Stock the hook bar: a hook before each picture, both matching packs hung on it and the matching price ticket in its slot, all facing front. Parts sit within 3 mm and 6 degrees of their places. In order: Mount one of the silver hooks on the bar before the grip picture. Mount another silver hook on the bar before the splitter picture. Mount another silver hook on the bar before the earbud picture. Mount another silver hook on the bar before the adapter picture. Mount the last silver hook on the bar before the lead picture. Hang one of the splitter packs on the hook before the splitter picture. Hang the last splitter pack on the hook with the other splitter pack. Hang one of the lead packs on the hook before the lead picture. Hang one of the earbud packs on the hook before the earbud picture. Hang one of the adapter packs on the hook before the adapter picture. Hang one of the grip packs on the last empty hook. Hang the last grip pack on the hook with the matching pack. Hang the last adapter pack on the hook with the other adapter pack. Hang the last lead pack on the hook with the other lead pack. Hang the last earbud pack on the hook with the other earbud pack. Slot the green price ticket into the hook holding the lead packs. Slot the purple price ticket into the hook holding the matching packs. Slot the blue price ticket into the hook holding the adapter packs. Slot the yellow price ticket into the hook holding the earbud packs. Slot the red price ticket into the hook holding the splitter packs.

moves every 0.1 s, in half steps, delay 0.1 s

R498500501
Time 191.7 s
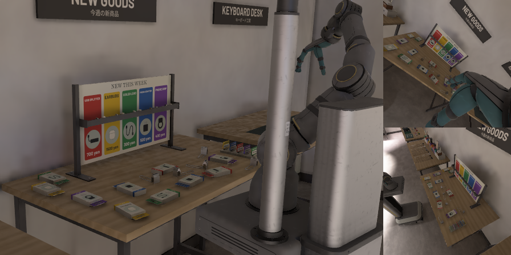C513 R600530628500600500433500574081t513490603i518589604m503590605e609530549

B502498501
B506493503
B511486505
B517478508
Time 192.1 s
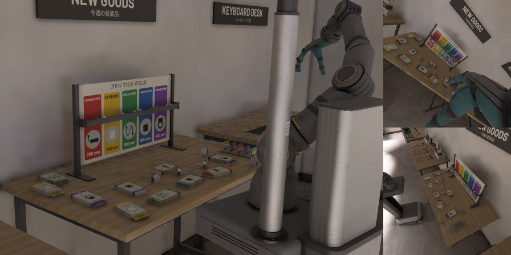C513 R600530629500600501433499574081t513490603i518589604m503590605e609530550

B523471510
B528464513
R499500506 B533459515
B537454517
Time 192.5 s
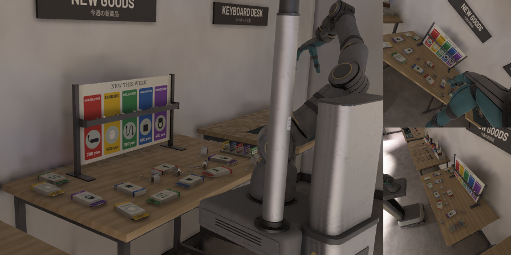C513 R600530647500600500431500572081t513490603i518589604m503590605e611530565

B540451518
B543447519
B545445520
B546443521
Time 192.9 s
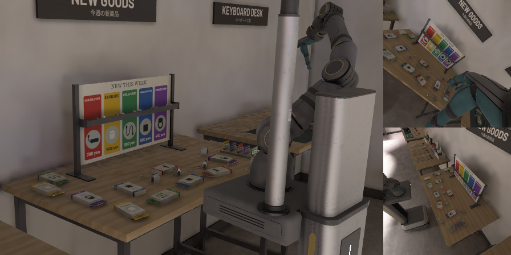C513 R598530674500600500427500568081t513490603i518589604m503590605e614530593

B546443521
B546444521
B544446520
B542448519
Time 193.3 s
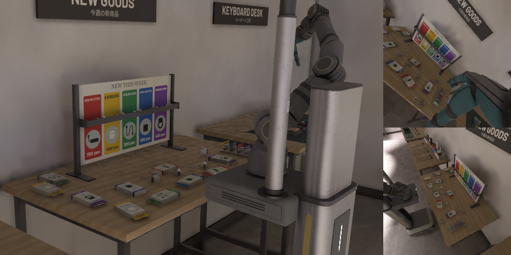C513 R595530706500600500423500564081t513490603i518589604m503590605e615530625

B539452518
B535456516
B531461514
B526467512
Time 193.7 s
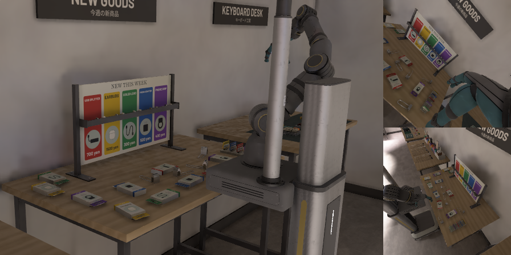C513 R590530732500600500420500560081t513490603i518589604m503590605e614530653

B521474510
B515481507
B510488504
hold
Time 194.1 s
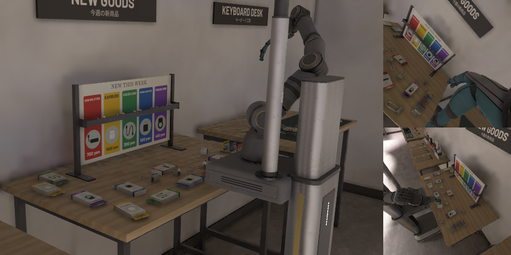C513 R587530745500600500418500558081t513490603i518589604m503590605e613530669

hold
hold
hold
hold
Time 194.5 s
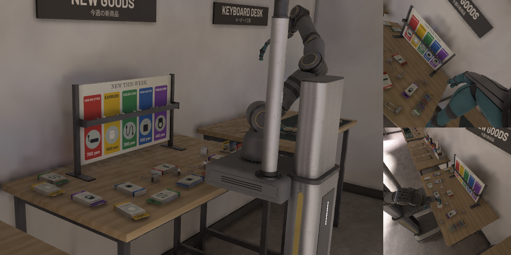C513 R587530745500600500418500558081t513490603i518589604m503590605e613530671

hold
Re515518516
Re524536532
Re531550547
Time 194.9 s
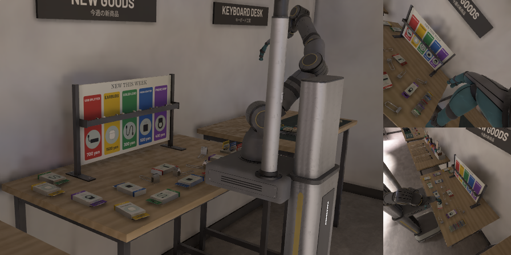C513 R587530745500600500418500558081t513490603i518589604m503590605e614531671

Rt500501500i500499500m500499500e526552551
R490504490t500506501i500494501m500493500e524544532
R478510474t500512501i500489501m500488500e522534503
R459518446503496498500t500515501i500486501m500488500e528526471
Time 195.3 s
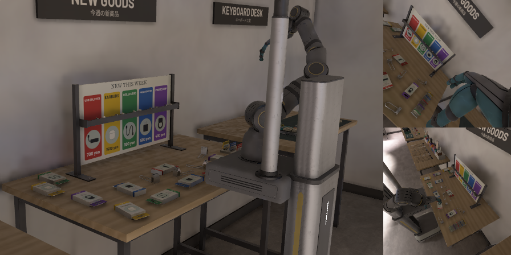C513 R586530745500600500418500558079t513494604i518584605m503585605e619539678

R441524419507492492500t500512500i500488500m500488500e532534463
R420524395512486486500t500511500i500489500m500488500e533540467
R405522379519478478500t500512500i500490500m500488500e525538481
R396514373525468471500t500508500e511518492
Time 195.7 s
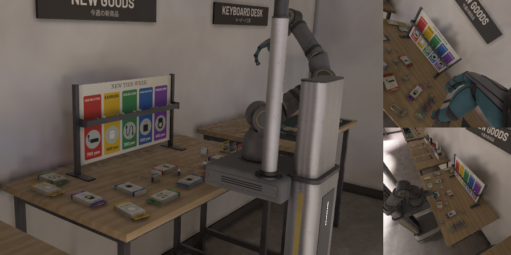C513 R577534731505600505415501553047t513509605i518569606m503569605e624545673

R390510372531460464500t500509499i500495499m500498499e496492498
R388506382531454459500t500501500i500497500m500497500e480464497
R388506392529450455500t500500499i500498500m500499500e467444500
R389508404525446453500t501511497i500491498m500495499e453434508
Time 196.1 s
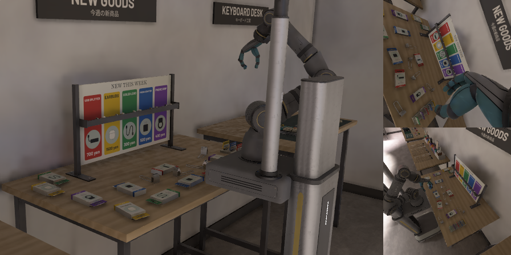C513 R559535711522594526407512535034t513517604i518562605m503564605e624545672

R388514409522444453500t500502500i500498500m500497500e441428518
R387520415518444451500t500506499i500495499e430424523
R385526419514442452500t499495502i500503501m500501501e417422523
R386534426511442452500t500497501m500500501e406424519
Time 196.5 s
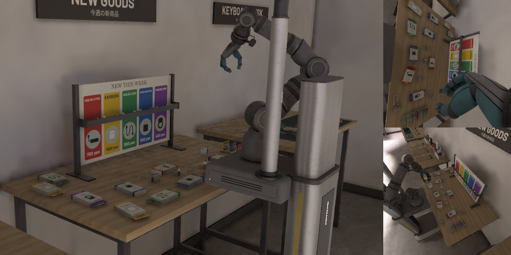C513 R541537696536581547407536508024t513522603i518557605m504560605e615533674

R385542432506440452500
R387550438504440452500t500499500m500499500
R389554444500440454500
R392562451496440455500
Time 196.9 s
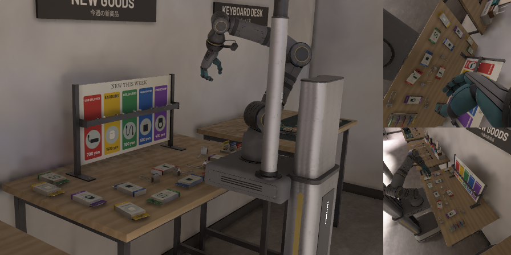C513 R522544685538568563423561481029t513519604i518560605m504560606e599521676

R394566457492438456500
R398574465487438457500
R401578469483438458500
R406584476480440460500
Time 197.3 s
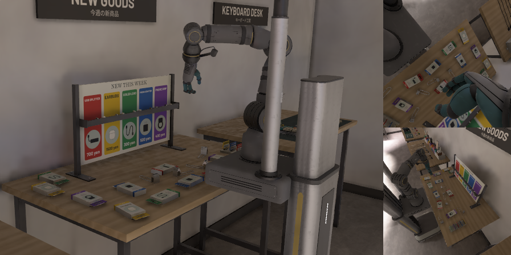C513 R505555678531562572453576455029t513519604i518560605m504560606e579513671

R411588482475440461500
R418592487472440463500
R424594493469440466500
R430598498464442469500
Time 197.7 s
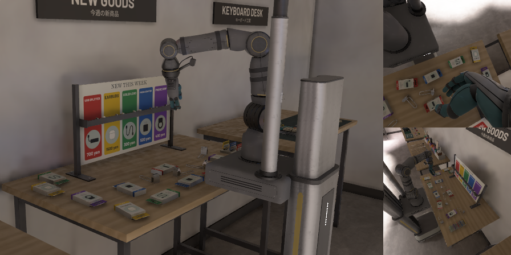C513 R490570675520566572490575434029t513519604i518560605m504560606e560511661

R437600503460442470500
R445602507457444473500
R452602509453446475500
R460602510449448479500
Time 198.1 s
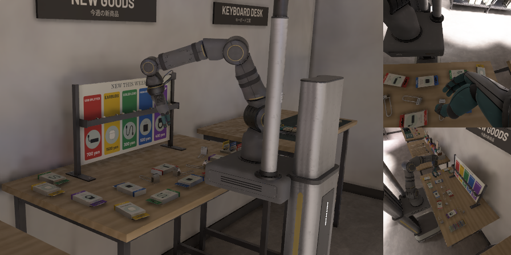C513 R479588674511579561527557422029t513519604i518560605m504560606e541517654

R466602511445450481500e407562516
R474602512442452484500
R480600513441454485500
R487602515439458489500
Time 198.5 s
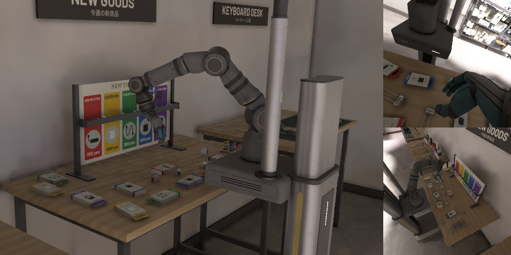C513 R473606675507593536555526421029t513519604i518560605m504560606e525527656

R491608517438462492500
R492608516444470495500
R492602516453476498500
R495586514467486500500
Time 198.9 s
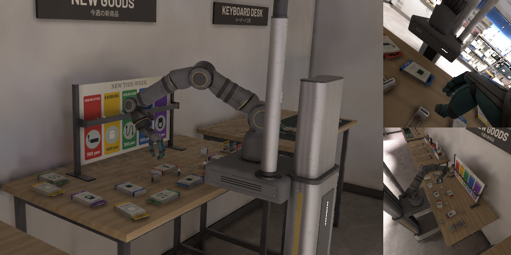C513 R471624676508600504571497430029t513519604i518560605m504560606e513541665

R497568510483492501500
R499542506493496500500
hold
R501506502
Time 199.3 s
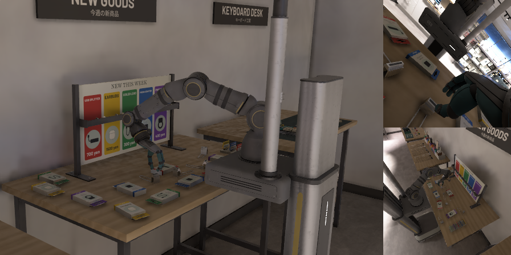C513 R470635677508599493575489435029t513519604i518560605m504560606e508552671

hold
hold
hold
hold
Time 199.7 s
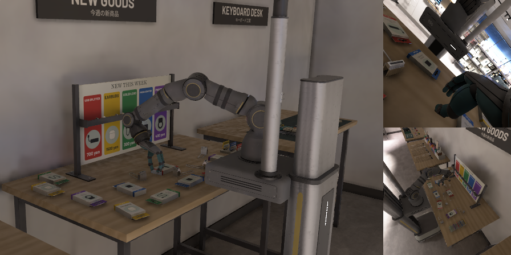C513 R470635677508599493575489435029t513519604i518560605m504560606e507552671

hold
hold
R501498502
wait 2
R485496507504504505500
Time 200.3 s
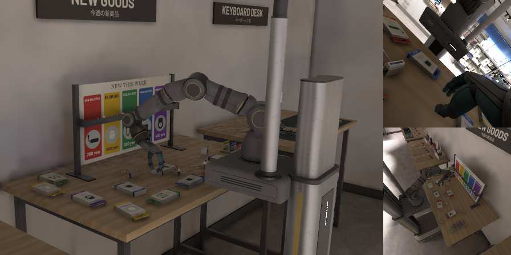C513 R470635677508599493575489435029t513519604i518560605m504560606e508552671

R464494515509508508500
R435490527521516517500
R414486535529524525500
R407486540533528530500
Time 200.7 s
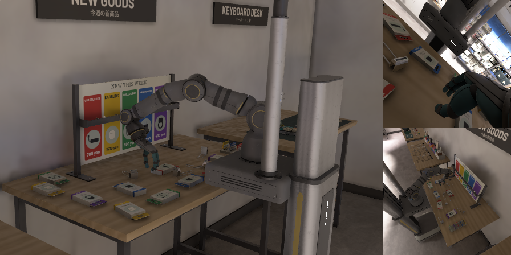C513 R463634680502600500572498430029t513519604i518560605m504560606e507554671

R416492541530530530500
R437504536523524523500
R458514527515516516500
R477514515
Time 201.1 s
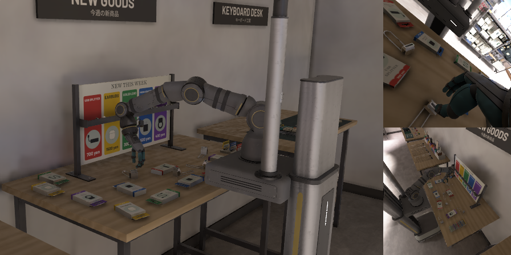C513 R449634687489598517558520422029t513519604i518560605m504560606e506556672

hold
hold
hold
hold
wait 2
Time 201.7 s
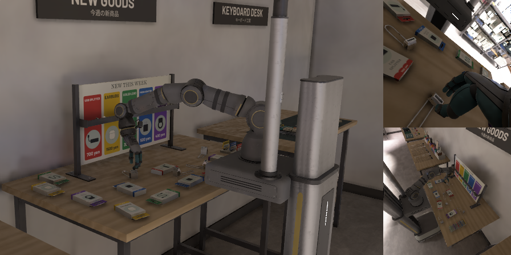C513 R447635688486597520556524421029t513519604i518560605m504560606e506558673

R501510502
R503522500
R503538500
R503546500
R501542502
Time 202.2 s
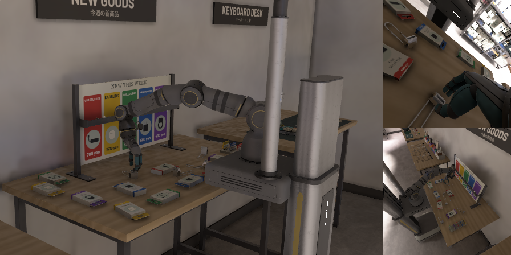C513 R447638688486597520556524421029t513519604i518560605m504560606e505560673

R501532502
R501518502
hold
hold
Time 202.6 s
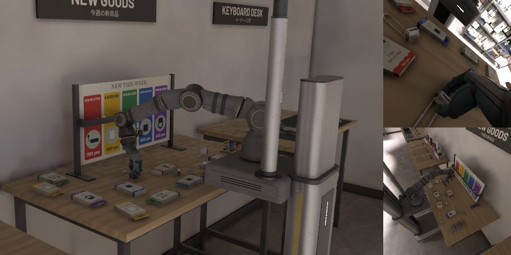C513 R447645688486597519556524421029t513519604i518560605m504560606e505563674

Rt500503500i500497500m500496500
Rt500505500i500495500m500494500
Ri500495500m500494500
Rt500504500i500494500m500494500
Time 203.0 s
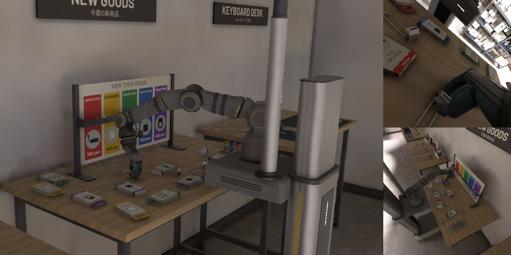C513 R447645688486597519556524421026t513520604i518558605m504558606e505564674

Rt500504500i500494500m500494500
Ri500494500m500496500
Rt500501499i500498499m500498499
Rt500507498i500497498m500498498
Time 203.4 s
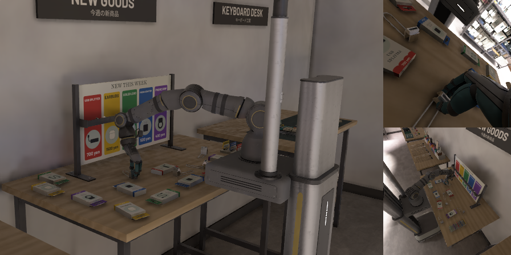C513 R447645688486597519556524421016t513523605i518552606m503551606e505564674

Rt501512497i500494498m500497498
Rt501513496i500493498m500496498
Rt501512497m500495498
Ri499492497
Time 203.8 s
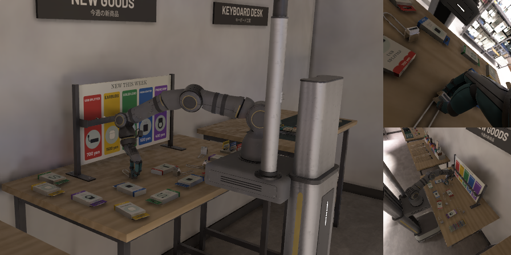C513 R447645688486597519556524421014t513525604i518551605m503551605e505564674

hold
hold
R506498491501504502500
R513496480501510502500
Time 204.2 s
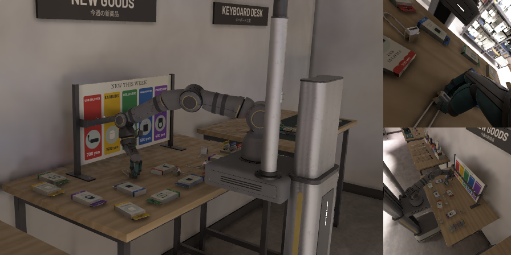C513 R447645688486597519556524421014t513525604i518551605m503551605e505564674

R522496463500518500500
R531496451498524501500
R538498438498530501500
R545498433500532500500
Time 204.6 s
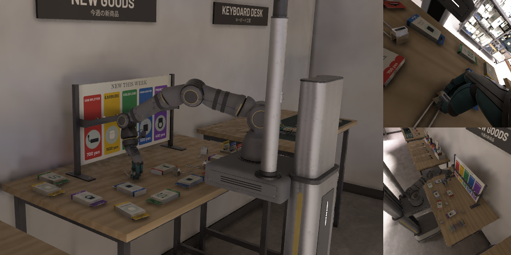C513 R450645683488597521549524416014t513525604i518551605m503551605e506557670

R547498426500534500500
R547498426500534500500e525442461
R544498432500534500500e525450463
R540500440500530500500e523460467
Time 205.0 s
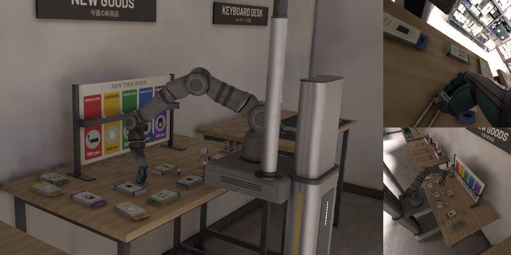C513 R458645671491597523532525409014t513525604i518551605m503551605e510546665

R532500453499524498500
R525502466499516498500
hold
R507500492500504500500
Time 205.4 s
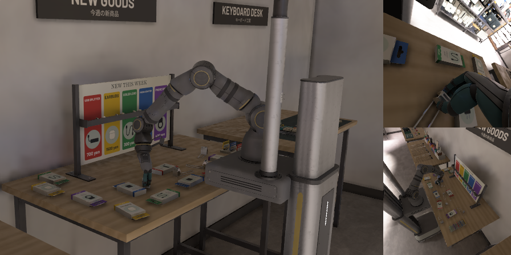C513 R464645662495597524518525405014t513525604i518551605m503551605e513540660

hold
hold
hold
Rt500506498i500496499m500498499
Rt500501500i500499500m500499500
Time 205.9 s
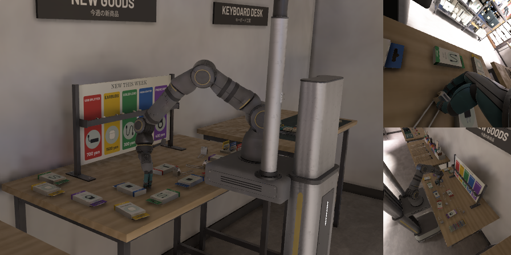C513 R464645661496597524516525404014t513525604i518551605m503551605e514539660

Rt500499500i500501500m500501500
Rt500499500i500502500m500502500
Rt500498500i500503500m500503500
Rt500498500i500503500m500503500
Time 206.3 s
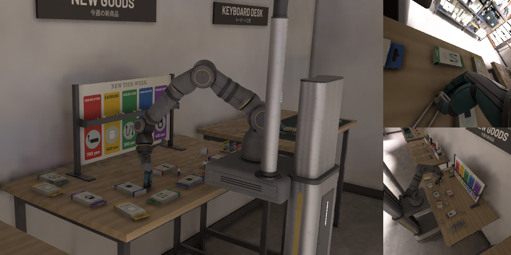C513 R464645661496597524516525404018t513522605i518552605m503552605e514539660

Rt500495500i500506500m500507500
Rt500497500
Ri500504500
hold
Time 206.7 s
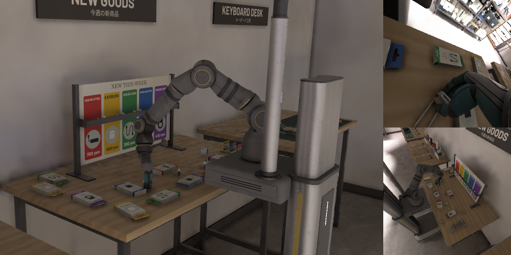C513 R464645661496597524516525404027t513519604i518558605m503559605e514539660

Ri500501500
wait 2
R500482500
R501464502497500500500
R501452504488500497500
R502452509475500494500
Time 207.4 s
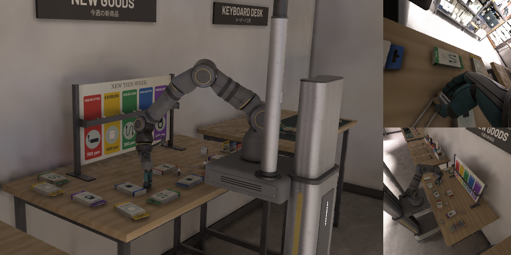C513 R464643661496597524516524404029t512518604i518560605m503560605e514538660

R502460509460500490500
R499470508451500492500
R498484507455500494500
R496496505465500497500
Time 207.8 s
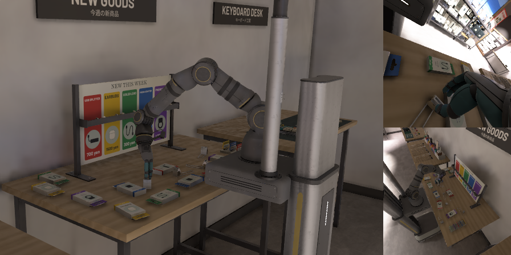C513 R465636661500600505517505402029t512518604i518560605m503560605e515538666

R500502503
hold
hold
hold
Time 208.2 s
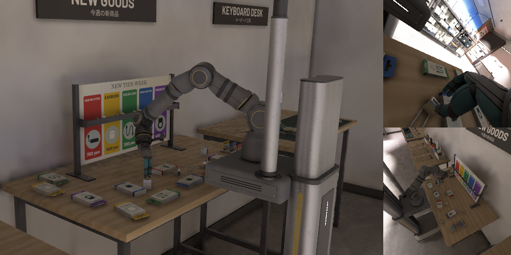C513 R464636661501600490517490402029t512518604i518560605m503560605e513542671

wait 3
R500510503500502500500
R501520504
R499536506499504498500
R499544506
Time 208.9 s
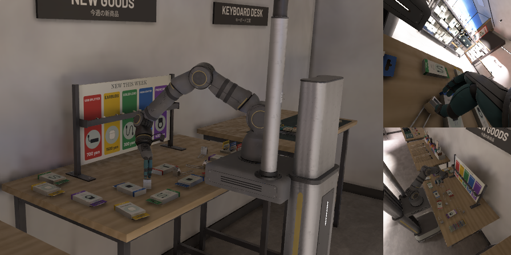C513 R464637661501600490516490402029t512518604i518560605m503560605e512543671

R500542503e484528499
R501534502
hold
R501508502
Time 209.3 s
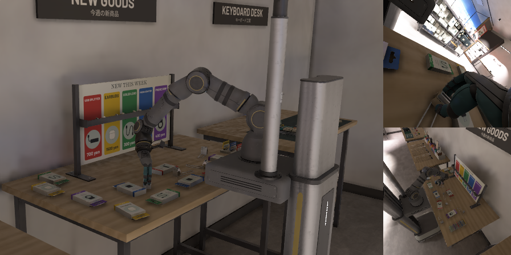C513 R464644662502599490515489402029t512518604i518560605m503560605e510547672

hold
Rt500503500i500497500m500497500
Rt500505500i500495500m500494500
Rt500505500i500495500
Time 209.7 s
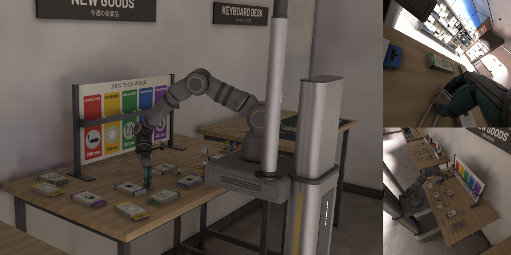C513 R464645662502599490515490402026t513520604i518558605m503559606e510548672

Rt500505500i500495500m500494500
Rt500504500i500495500m500494500
Rt500504500i500495500m500494500
Rt500499500m500499499
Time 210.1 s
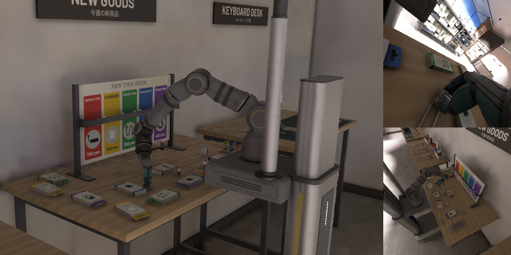C513 R464645662502599490515490402016t513524605i518552606m503552606e510548672

Rt500505499i500498499m501498499
Rt501511497i500496498m501497498
Rt501515495i500494497m500496498
Rt501513496
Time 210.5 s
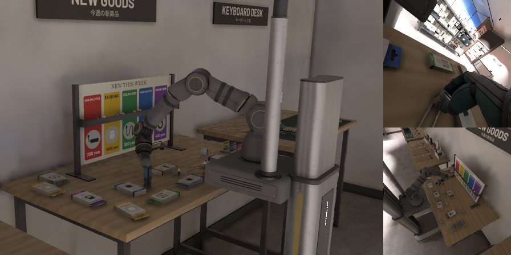C513 R464645662502599490515490402014t513525605i518551605m504551605e510548672

R500492500i499492498m500495498
R500484500
R501472502
R501462502
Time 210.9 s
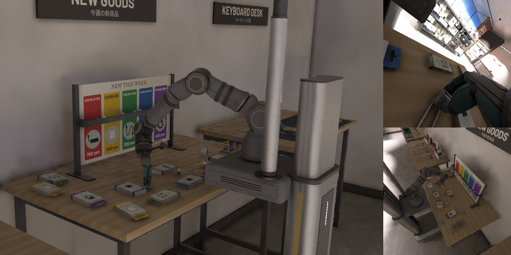C513 R464644662502599490515490402013t513526604i518551605m503551605e510547672

R501452502
R501448502
R501452502
R501464502
